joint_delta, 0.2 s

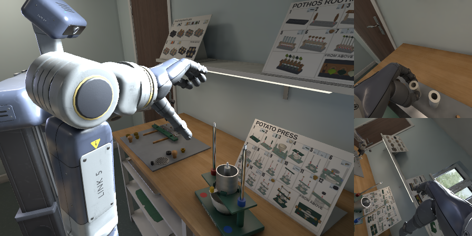R joints 81 70 -5 102 118 -102 -34, 321 -359 539, 67 23 -71, 36 73 58, 96, tips 15 -12 123, 21 106 124, 4 106 125, -13 107 122, -28 104 102. L joints 68 59 -66 40 45 -38 47, 556 661 67, 37 -16 -92, -40 -92 0, 18, tips 15 -30 124, 23 -63 125, 6 -63 125, -10 -40 64, -21 -39 57. Torso joints 709. Base. Camera 192 -739 675, 25 90 -37, 96 -28 -6

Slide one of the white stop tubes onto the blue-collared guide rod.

L503503501507499492502485t501490498i500505499m500506498r500500497l501499497 B500500500
